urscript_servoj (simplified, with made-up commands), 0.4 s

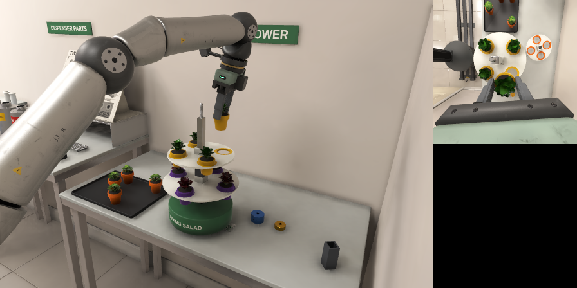R joints 2 44 -25 43 28 101 66, 662 -88 346, -3 21 -98, 99 12 0, 46. Torso joints 436. Base. Camera -58 -470 560, 82 45 -35, 49 -87 2
servoj([0.0416, 0.7708, -0.4367, 0.7512, 0.4938, 1.7568, 1.1441])
rq_move(149)
set_torso([0.436])
set_base([0.000, 0.000, 0.0000])

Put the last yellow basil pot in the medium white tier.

servoj([0.0356, 0.8413, -0.4198, 0.7938, 0.5014, 1.6403, 1.1221])
rq_move(160)
set_base([0.000, 0.000, -0.0001])
